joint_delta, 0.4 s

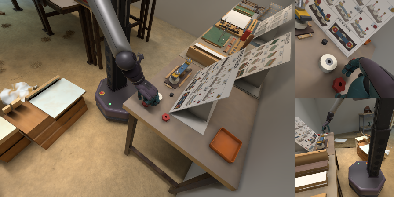R joints 68 95 45 76 -28 18 -74, 525 -221 859, 0 1 -100, 85 53 0, 51, tips 15 14 124, 23 80 125, 6 80 125, -10 40 66, -21 39 60. Torso joints 927. Base. Camera 794 -558 1412, -39 49 -78, 62 76 17

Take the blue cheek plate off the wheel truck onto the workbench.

R500454503579533498558500t500500500i501500500m500500500r500500500l500500499 B500500500
